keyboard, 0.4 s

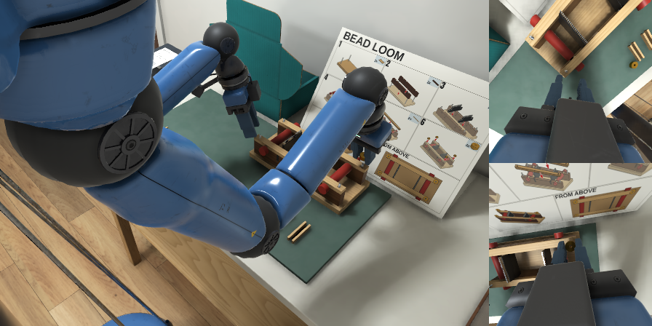R 259 617 664, 23 94 25, 73 0 -68, 20. L 10 620 765, 28 96 -8, -17 -4 -98, 32. Base. Camera 734, -1 69 72, 100 1 0

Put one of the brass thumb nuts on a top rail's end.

R> d2 f6 w1 x20 L> a66 f7 s1 i1 q16 j1
